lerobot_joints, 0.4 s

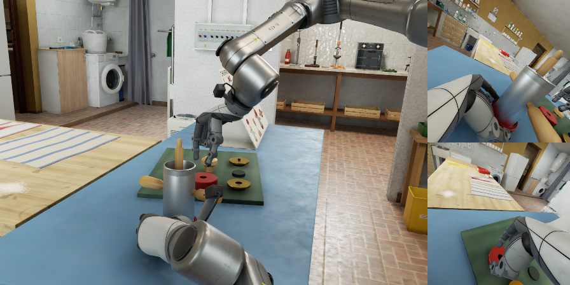R joints 87 76 -101 115 -130 64 -56, 591 -330 97, 16 19 -97, 71 -70 -2, 20, tips 14 25 134, 16 76 136, 7 47 80, -11 43 71. L joints 30 24 -61 97 1 -24 117, 591 -122 26, -2 -92 -39, -100 1 4, 45, tips 12 -9 134, 16 -91 136, 7 -48 67, -11 -47 60. Torso joints 779. Base. Camera 395 511 381, 19 -94 -27, -98 -21 4
{"right_j1.pos": 86.8, "right_j2.pos": 75.7, "right_j3.pos": -101.4, "right_j4.pos": 115.0, "right_j5.pos": -130.4, "right_j6.pos": 63.9, "right_j7.pos": -56.5, "right_grip.pos": 19, "right_thumb_x.pos": 14.5, "right_thumb_y.pos": 25.4, "right_thumb_z.pos": 133.8, "right_index_x.pos": 16.2, "right_index_y.pos": 75.9, "right_index_z.pos": 135.7, "right_middle_x.pos": 6.9, "right_middle_y.pos": 47.3, "right_middle_z.pos": 79.7, "right_ring_x.pos": -10.7, "right_ring_y.pos": 43.5, "right_ring_z.pos": 71.2, "left_j1.pos": 30.2, "left_j2.pos": 23.7, "left_j3.pos": -61.3, "left_j4.pos": 97.2, "left_j5.pos": 0.9, "left_j6.pos": -23.8, "left_j7.pos": 116.7, "left_grip.pos": 43, "left_thumb_x.pos": 11.7, "left_thumb_y.pos": -8.6, "left_thumb_z.pos": 134.0, "left_index_x.pos": 16.4, "left_index_y.pos": -90.7, "left_index_z.pos": 135.6, "left_middle_x.pos": 6.7, "left_middle_y.pos": -48.4, "left_middle_z.pos": 67.4, "left_ring_x.pos": -10.9, "left_ring_y.pos": -47.0, "left_ring_z.pos": 60.1, "t1.pos": 778.9, "forward.pos": 0.0, "left.pos": 0.0, "turn_left.pos": 0.0}

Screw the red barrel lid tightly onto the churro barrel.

{"right_j1.pos": 87.8, "right_j2.pos": 68.9, "right_j3.pos": -104.3, "right_j4.pos": 105.3, "right_j5.pos": -122.2, "right_j6.pos": 74.8, "right_j7.pos": -61.2, "right_grip.pos": 19, "right_thumb_x.pos": 14.2, "right_thumb_y.pos": 24.9, "right_thumb_z.pos": 133.8, "right_index_x.pos": 16.0, "right_index_y.pos": 75.4, "right_index_z.pos": 135.6, "right_middle_x.pos": 6.5, "right_middle_y.pos": 47.6, "right_middle_z.pos": 79.9, "right_ring_x.pos": -10.7, "right_ring_y.pos": 43.3, "right_ring_z.pos": 70.7, "left_j1.pos": 30.4, "left_j2.pos": 23.7, "left_j3.pos": -61.4, "left_j4.pos": 97.4, "left_j5.pos": 1.0, "left_j6.pos": -23.9, "left_j7.pos": 116.7, "left_grip.pos": 29, "left_thumb_x.pos": 12.7, "left_thumb_y.pos": -31.6, "left_thumb_z.pos": 132.0, "left_index_x.pos": 17.6, "left_index_y.pos": -68.2, "left_index_z.pos": 132.6, "left_middle_x.pos": 6.7, "left_middle_y.pos": -48.3, "left_middle_z.pos": 67.7, "left_ring_x.pos": -10.9, "left_ring_y.pos": -46.4, "left_ring_z.pos": 60.2, "t1.pos": 778.1, "forward.pos": 0.1, "left.pos": 0.0, "turn_left.pos": 0.0}
